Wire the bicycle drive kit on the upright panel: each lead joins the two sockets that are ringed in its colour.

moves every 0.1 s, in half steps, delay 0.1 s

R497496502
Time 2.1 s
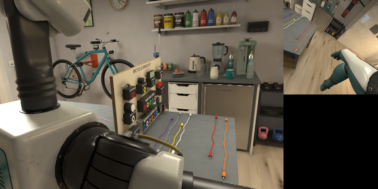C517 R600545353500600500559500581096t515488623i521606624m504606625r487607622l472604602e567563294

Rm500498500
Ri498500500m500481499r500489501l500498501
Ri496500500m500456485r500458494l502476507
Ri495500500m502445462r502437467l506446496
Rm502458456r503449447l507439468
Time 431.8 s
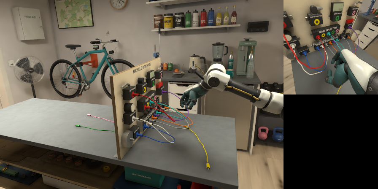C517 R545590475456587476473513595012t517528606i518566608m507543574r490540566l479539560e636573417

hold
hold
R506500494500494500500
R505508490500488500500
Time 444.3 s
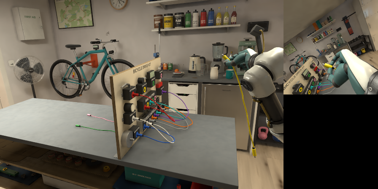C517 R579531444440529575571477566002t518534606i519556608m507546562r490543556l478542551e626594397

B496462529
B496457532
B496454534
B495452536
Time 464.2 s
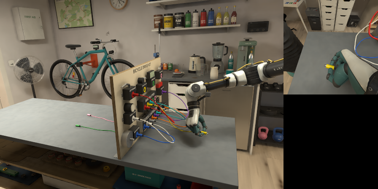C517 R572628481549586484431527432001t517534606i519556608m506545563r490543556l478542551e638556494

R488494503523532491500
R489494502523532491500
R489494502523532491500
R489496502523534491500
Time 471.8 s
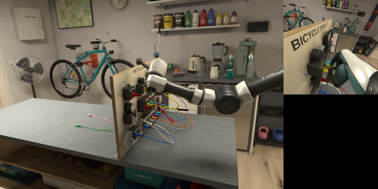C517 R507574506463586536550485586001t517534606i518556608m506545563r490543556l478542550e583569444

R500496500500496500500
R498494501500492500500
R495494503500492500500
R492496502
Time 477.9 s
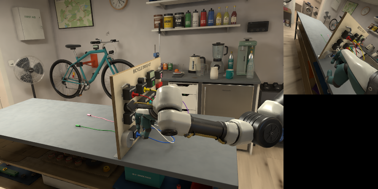C517 R494588416478596515468478592012t517528606i518566608m506543574r490540566l479539559e587577392

B526528474
B534536466
B541542460
B545546456
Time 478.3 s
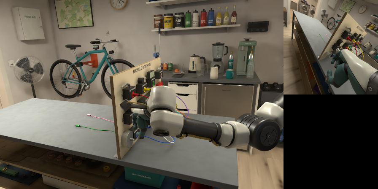C517 R489588416479596516474478594012t517528606i518566608m506543574r490540566l479539559e580576385

B546547455
B546547455
B543544457
B539540461
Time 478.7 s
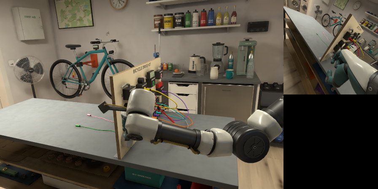C517 R478588416481596519487478597012t517528606i518566608m506543574r490540566l479539559e565577374

B532534467
B524525476
B515516485
hold
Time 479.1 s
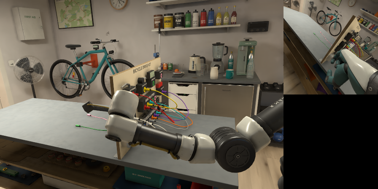C517 R471588417483596521496478597012t517528606i518566608m506543574r490540566l479539559e554577368

B502501498
B503500499
B506501497
B508502497
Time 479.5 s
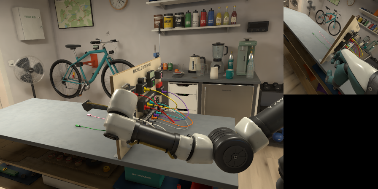C517 R471588419483596521498478598012t517528606i518566608m506543574r490540566l479539559e552577367

B511503495
B514504494
B516504493
B518504492
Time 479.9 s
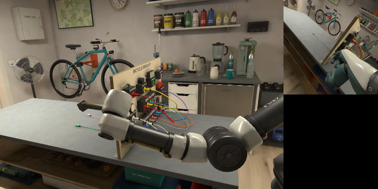C517 R467588420484596521499478598012t517528606i518566608m506543574r490540566l479539559e548576368

B520505491
B522506490
B525506489
B527506488
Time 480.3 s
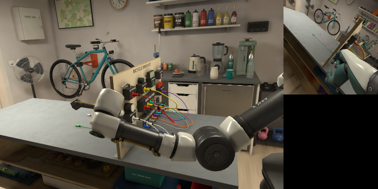C517 R461588423484596521501478598012t517528606i518566608m506543574r490540566l479539559e541577369

B529507487
B531508486
B533508485
B536508484
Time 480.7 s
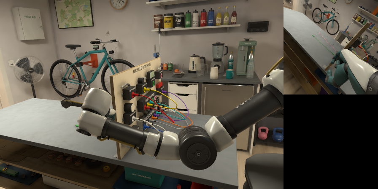C517 R453589428485596522505478598012t517528606i518566608m506543574r490540566l479539559e531577371

B537508483
B539509482
B540509482
B542510482
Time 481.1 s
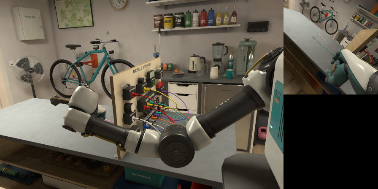C517 R443588435486596523509478597012t517528606i518566608m506543574r490540566l479539559e517577375

B544510481
B545510479
B546510479
R502496499 B547511479
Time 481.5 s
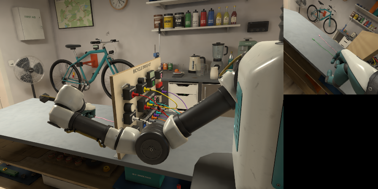C517 R431588444487596524515478597012t517528606i518566608m506543574r490540566l479539559e502577379

B548511479
B549511478
B550511477
B551512477
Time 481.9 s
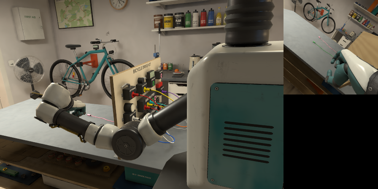C517 R418588455489596524520478595012t517528606i518566608m506543574r490540566l479539559e485577386

B552512476
B553512476
B554512476
B553512476
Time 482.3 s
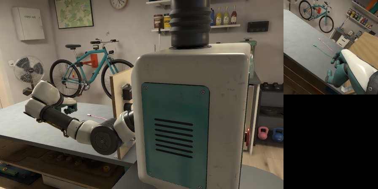C517 R405588467490596525527478594012t517528606i518566608m506543574r490540566l479539559e468577394

B553512476
B554512476
B554512476
B553512476
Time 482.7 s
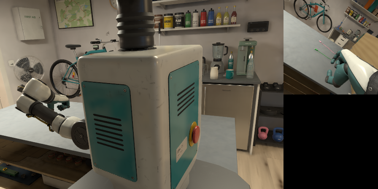C517 R393588481492596526533478592012t517528606i518566608m506543574r490540566l479539559e450577403

B553512476
B553512476
B553512476
B552512477
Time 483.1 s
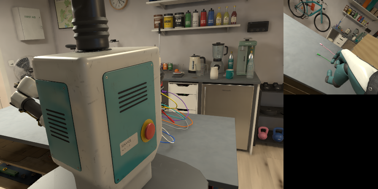C517 R382588495494596526539478589012t517528606i518566608m506543574r490540566l479539559e434577414

B552512477
B550511477
B550511478
B549511478
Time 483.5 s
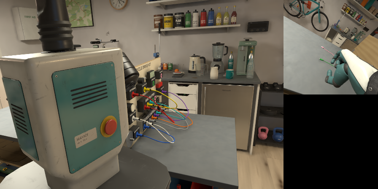C517 R372588509496596526545478587012t517528606i518566608m506543574r490540566l479539559e418577425

B548511479
B546511479
B545511480
B543510480
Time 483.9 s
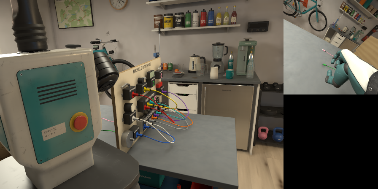C517 R363589524497596526550478584012t517528606i518566608m506543574r490540566l479539559e404577436

B542509481
B540509482
B539509483
B537509483
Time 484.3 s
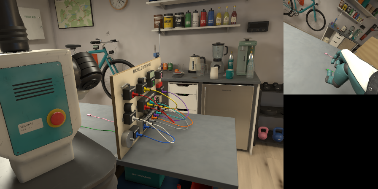C517 R356588536499596527555478581012t517528606i518566608m506543574r490540566l479539559e393577447

B536508484
B533508485
B531507486
B529507486
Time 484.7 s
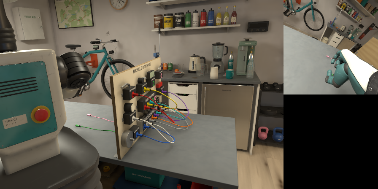C517 R351589548500596527559478578012t517528606i518566608m506543574r490540566l479539559e384577457

B528506487
B525506489
B523506490
B521505491
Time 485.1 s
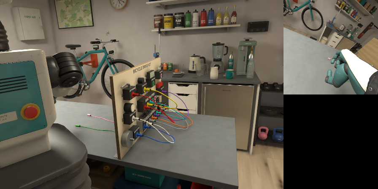C517 R348589557501596527561478576012t517528606i518566608m506543574r490540566l479539559e377577464

B518504492
B516504493
B514504494
B511503495
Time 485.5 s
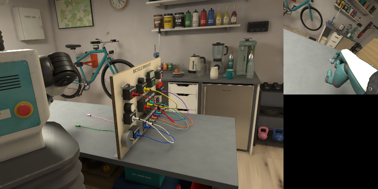C517 R345588563502596527563478574012t517528606i518566608m506543574r490540566l479539559e372577470

B508502496
B506501497
B504501498
hold
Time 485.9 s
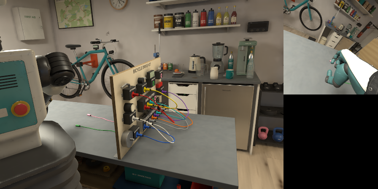C517 R344588566502596527564478574012t517528606i518566608m506543574r490540566l479539559e370577472

hold
hold
R500498496
R499510498e499512503
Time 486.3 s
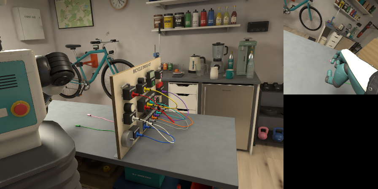C517 R344588566502596527564478574012t517528606i518566608m506543574r490540566l479539559e370577473

R499528498e499530503
R499546498e499548503
R501550497e498554501
R501546497e498552501
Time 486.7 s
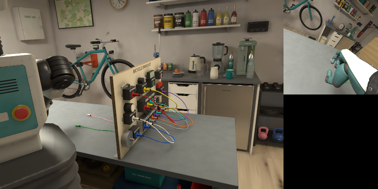C517 R344594566502596526564478574012t517528606i518566608m506543574r490540566l479539559e370582473

R500536496e498548504
R500516496e494534506
hold
R499490498
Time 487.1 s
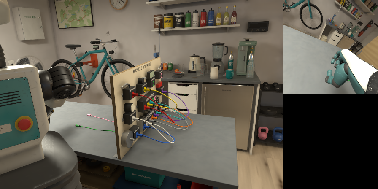C517 R344603566502596526564478574012t517528606i518566608m506543574r490540566l479539559e369592473

hold
hold
hold
R512504504499500503500
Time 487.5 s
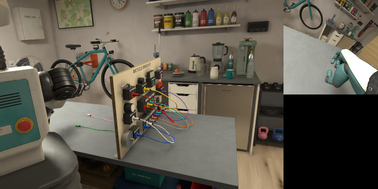C517 R344602566502596527564478574012t517528606i518566608m506543574r490540566l479539559e369592473

R525510511500498504500
R541516518500496507500
R548518522501496509500
R564524529501496513500
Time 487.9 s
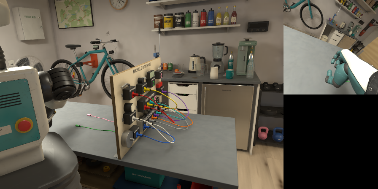C517 R348604568499596526564480574012t517528606i518566608m506543574r490540566l479539559e372594474

R576530534502494515500
R590536537503492517500
R595538539503492517500
R600536538501490518500
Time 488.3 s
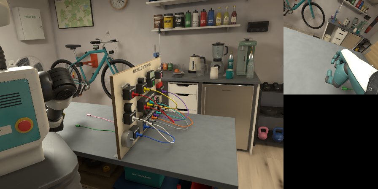C517 R362610575488596527563486577012t517528606i518566608m506543574r490540566l479539559e386601477

R599536536501490518500
R601532533503490517500
R601532528504492519500
R600528527501492518500
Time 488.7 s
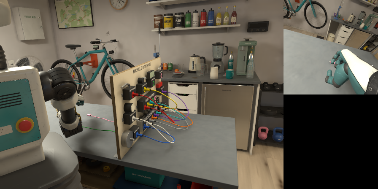C517 R382618583475593527559492581012t517528606i518566608m506543574r490540566l479539559e408607481

R592526522500492516500
R576520518501492513500
R558516512502494511500
R544508507502496508500
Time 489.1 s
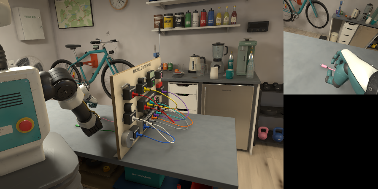C517 R400624588464589526554498584012t517528606i518566608m506543574r490540566l479539559e432607482

R534504503501498506500
R521500499
hold
R499496498500498500500
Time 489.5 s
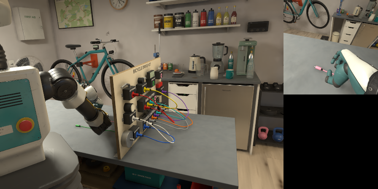C517 R407626590459588526553500585012t517528606i518566608m506543574r490540566l479539559e441605482

hold
hold
hold
R485516509500502500500
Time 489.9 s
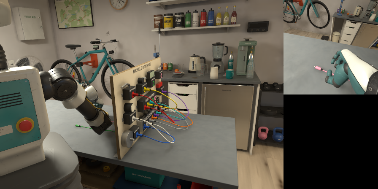C517 R407626590459587525552500585012t517528606i518566608m506543574r490540566l479539559e441604482

R468534521500504500500
R455548529500504500500
R452546529
R465544519
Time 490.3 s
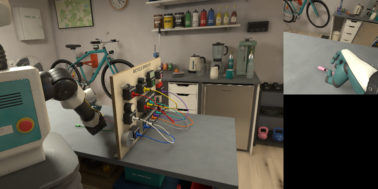C517 R402631593459587526554500584012t517528606i518566608m506543574r490540566l479539559e432606484

R482540509500502500500
R497532499
R501522497
R501514497
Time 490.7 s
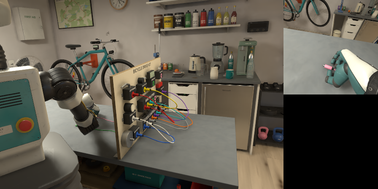C517 R397640596459588526554501584012t517528606i518566608m506543574r490540566l479539559e424606485

R499510498
hold
hold
Ri499500500
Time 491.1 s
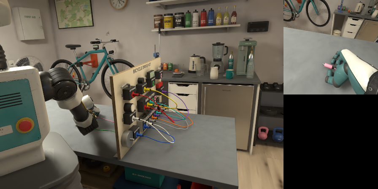C517 R397642596459587526554500584012t517528606i518566608m506543574r490540566l479539559e424606484

Rt500505500i500495500
hold
hold
Ri501495500
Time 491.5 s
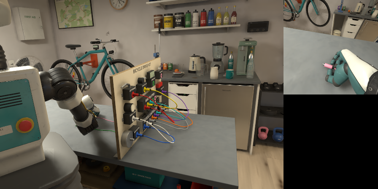C517 R397642597459587526554500584006t518531606i518562607m506543574r490540566l479539559e424606484

hold
Rt499502500i500496500
Rt499503501i500496501
Rt500499500i499500500
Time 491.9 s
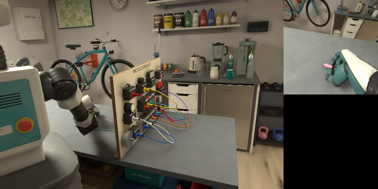C517 R397642597459587526554500584002t518533606i518558608m506543574r490540566l479539559e424606484

Rt500501499i500498499m500500499r500500499
Rt500503497i501496497m500500497r500500497l500500497
Rt500505498i501495498
Rm500500497r500500497
Rt500504499i501495499m500500497r500500497l501501498
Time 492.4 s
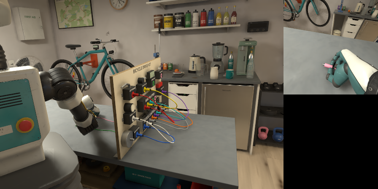C517 R397643597459587526554500584001t518534605i519557607m506544571r490540564l479539557e424606484

Rt500505498i501494498m500500497l501501498
Rm500500497r500500497l501501498
Rt500505498m500500497r500500497l500500498
R500498496t500508497i501491496m500500497l500500498
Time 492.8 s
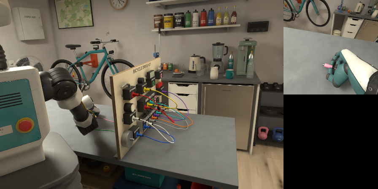C517 R397643597459587526554500584001t518535605i519557607m506544568r490540561l479540555e424606484

R500490496t501509496i502490495m500500497r500501498l500500498
R500480496t501510496i502489495r500501498l500501498
R498468497t501509496i501491495m500501498
R502454496502500499500t501506498i500494497r500501499
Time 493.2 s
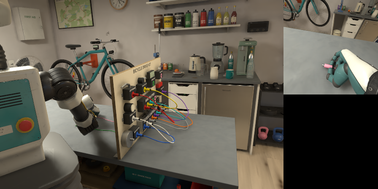C517 R397642596459588526554501584000t518535606i520556608m506544564r490540558l479541552e424606484

R506442494503502498500t501505498i501495497l500501499
R515426491504506495500m500501499r499501499
R527416486508512493500r499501499
R538404482513518490500r499502499
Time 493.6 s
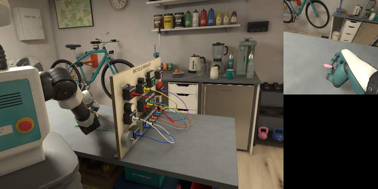C517 R398632596461588528556498583001t517534606i519556608m506545563r490541556l478542551e427605485

R545398478513520487500
R546392475514522489500t501507497i501493497r500501500
R549392473516522488500t501508496i501492496
R549398468516522488500t501509496i501491495
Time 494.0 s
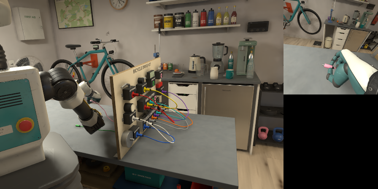C517 R407612593472587540566487574001t517534606i519556608m506545562r490543556l478542551e432604485

R550396467516522488500t502510495
R549398466516524488500t502511495i502490494
R549398466516524488500
R548398464519522489500
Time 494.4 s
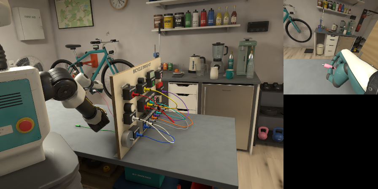C517 R418593587486584553575474561001t518535606i519556608m506545562r490543556l478542551e438602486

R549396461519522489500
R549400461519522489500
R548400460520524490500
R548402460520524490500
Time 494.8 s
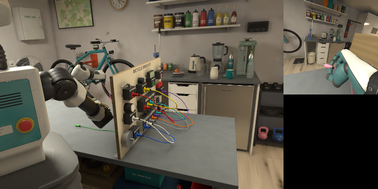C517 R428573581501577564580461545001t518535606i519556608m506545562r490543556l478542551e443598489

R545400459523524491500t501509496i502491495
R545398459523522491500t501510495i502490494
R543398458525522492500t502509496i502491495
R536398460525522492500t501506498i501494497
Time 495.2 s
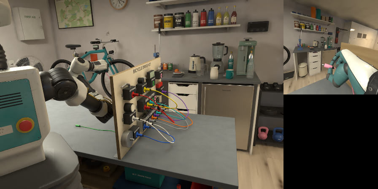C517 R438553574516566574584451526001t518535606i519556608m506545562r490543556l478542551e447592492

R525398464531522493500t501505498i501495497
R507396465533522497500
R488396468535520500500
R466402459530520503500t501507497i501493496
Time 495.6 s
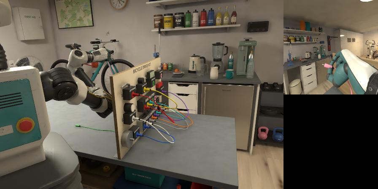C517 R445533567530549582584445503001t518534606i519556608m506545562r490543556l478542551e445588497

R449410446525524506500t501508496
R437422433517526509500t501509496i502491495
R431434424511526507500t501510495i502490494
R431442420507524508500t501511495
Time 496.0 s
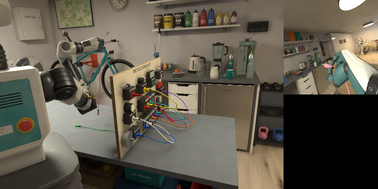C517 R437515558541537584584450481001t518535606i519556608m506545562r490543556l478542551e416584503

R434448416503524510500
R433450415501522509500i502490494
R431454413499522510500
R430456411499522510500
